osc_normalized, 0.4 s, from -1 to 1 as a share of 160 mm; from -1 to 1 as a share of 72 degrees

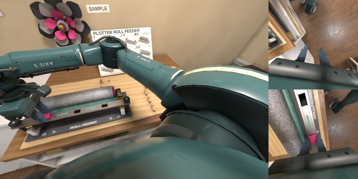R 459 50 964, 0 0 -100, -87 50 0, 23. L 332 329 1046, 0 0 -100, -34 94 0, 37. Base. Head -45 45. Camera 87 -57 1294, 50 -50 -71, -71 -71 0

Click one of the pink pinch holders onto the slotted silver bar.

[0.000, 0.000, 0.000, 0.000, 0.000, 0.000, 0.31, 0.000, 0.000, 0.000, 0.000, 0.000, 0.000, 0.32, 0.000, 0.000, 0.000, 0.000, 0.000]
